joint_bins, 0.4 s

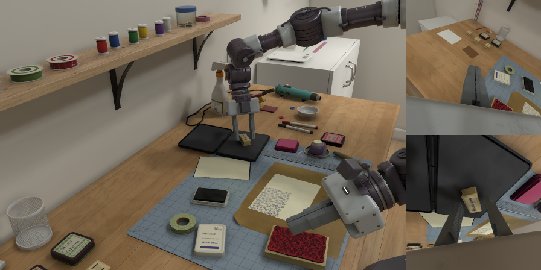R joints 77 42 -104 36 -68 34 0, 559 -412 784, 2 37 -93, -100 4 0, 45. L joints 92 45 -123 95 1 -33 -73, 732 222 955, 88 -20 -44, -22 -98 0, 0. Torso joints 718. Camera 973 649 1370, -22 -87 -45, -97 26 -3

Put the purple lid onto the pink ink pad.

137 178 163 235 110 74 150 158 128 128 128 128 128 128 128 0 128
